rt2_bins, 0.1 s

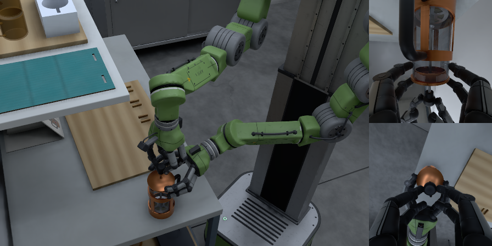R 584 -114 1042, 0 0 -100, -4 -100 0, 23, tips 18 -20 146, 18 19 146, -18 16 145, -18 -16 145. L 600 -112 980, 94 -27 -22, 28 96 0, 70, tips 18 43 146, 18 -43 147, -18 -42 147, -18 42 147. Base. Camera 1134 372 1901, -57 -44 -69, -65 76 4

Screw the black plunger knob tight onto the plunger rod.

0 128 128 128 128 128 128 245 128 134 124 128 121 122 128 121 123 128 135 123 128 128 128 128 128 128 151 128 118 126 128 141 124 128 141 124 128 115 124 128 128 128
